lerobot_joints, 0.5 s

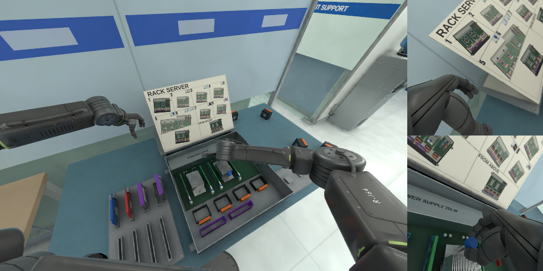R joints 70 26 -97 99 31 -73 88, 533 -38 74, 0 0 -100, 100 -2 0, 16, tips 12 24 104, 20 52 105, 6 51 105, -8 36 47, -18 34 43. L joints 110 69 -120 108 64 -49 50, 546 331 216, 0 0 -100, -100 -1 0, 58, tips 13 -4 105, 20 -75 105, 6 -74 105, -8 -34 56, -18 -33 50. Torso joints 772. Base. Camera 134 8 638, 69 5 -72, 8 -100 0
{"right_j1.pos": 70.1, "right_j2.pos": 25.7, "right_j3.pos": -97.3, "right_j4.pos": 98.8, "right_j5.pos": 31.1, "right_j6.pos": -72.7, "right_j7.pos": 87.7, "right_grip.pos": 19, "right_thumb_x.pos": 12.5, "right_thumb_y.pos": 23.8, "right_thumb_z.pos": 104.3, "right_index_x.pos": 20.1, "right_index_y.pos": 52.5, "right_index_z.pos": 104.9, "right_middle_x.pos": 5.6, "right_middle_y.pos": 51.5, "right_middle_z.pos": 105.1, "right_ring_x.pos": -8.2, "right_ring_y.pos": 35.8, "right_ring_z.pos": 47.1, "right_little_x.pos": -18.4, "right_little_y.pos": 34.5, "right_little_z.pos": 43.0, "left_j1.pos": 109.7, "left_j2.pos": 69.3, "left_j3.pos": -119.9, "left_j4.pos": 108.1, "left_j5.pos": 64.5, "left_j6.pos": -49.3, "left_j7.pos": 50.4, "left_grip.pos": 71, "left_thumb_x.pos": 12.6, "left_thumb_y.pos": -4.1, "left_thumb_z.pos": 104.6, "left_index_x.pos": 20.1, "left_index_y.pos": -74.7, "left_index_z.pos": 105.4, "left_middle_x.pos": 5.6, "left_middle_y.pos": -74.0, "left_middle_z.pos": 104.7, "left_ring_x.pos": -8.0, "left_ring_y.pos": -33.6, "left_ring_z.pos": 55.6, "left_little_x.pos": -18.2, "left_little_y.pos": -33.0, "left_little_z.pos": 49.8, "t1.pos": 772.5, "forward.pos": 0.0, "left.pos": 0.0, "turn_left.pos": 0.0}

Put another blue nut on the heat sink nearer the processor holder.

{"right_j1.pos": 82.6, "right_j2.pos": 31.3, "right_j3.pos": -111.8, "right_j4.pos": 92.1, "right_j5.pos": 71.4, "right_j6.pos": -28.5, "right_j7.pos": 15.9, "right_grip.pos": 39, "right_thumb_x.pos": 11.8, "right_thumb_y.pos": 15.4, "right_thumb_z.pos": 104.4, "right_index_x.pos": 20.2, "right_index_y.pos": 62.5, "right_index_z.pos": 104.9, "right_middle_x.pos": 5.6, "right_middle_y.pos": 63.8, "right_middle_z.pos": 104.9, "right_ring_x.pos": -8.2, "right_ring_y.pos": 35.3, "right_ring_z.pos": 50.1, "right_little_x.pos": -18.4, "right_little_y.pos": 34.5, "right_little_z.pos": 44.5, "left_j1.pos": 109.8, "left_j2.pos": 69.4, "left_j3.pos": -119.9, "left_j4.pos": 108.1, "left_j5.pos": 64.5, "left_j6.pos": -49.3, "left_j7.pos": 50.3, "left_grip.pos": 72, "left_thumb_x.pos": 12.7, "left_thumb_y.pos": -4.5, "left_thumb_z.pos": 104.6, "left_index_x.pos": 20.1, "left_index_y.pos": -74.8, "left_index_z.pos": 105.4, "left_middle_x.pos": 5.5, "left_middle_y.pos": -74.2, "left_middle_z.pos": 104.7, "left_ring_x.pos": -8.0, "left_ring_y.pos": -33.6, "left_ring_z.pos": 55.7, "left_little_x.pos": -18.1, "left_little_y.pos": -33.0, "left_little_z.pos": 49.9, "t1.pos": 772.3, "forward.pos": 0.0, "left.pos": 0.1, "turn_left.pos": 0.0}
